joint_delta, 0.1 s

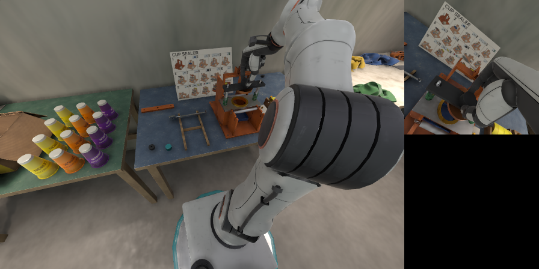R joints 35 -3 92 5 69 -59, 560 -228 256, 3 0 -100, 100 -2 3, 18, tips 22 39 176, 22 93 178, 9 64 89, -15 61 80, -31 60 72. Torso joints 265. Base. Head -15 50. Camera 15 136 587, 62 -17 -77, -26 -97 0

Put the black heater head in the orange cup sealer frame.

R503500510510492496485t503530490i504469489m500500500r500500500l501500500 B500500500 E500500
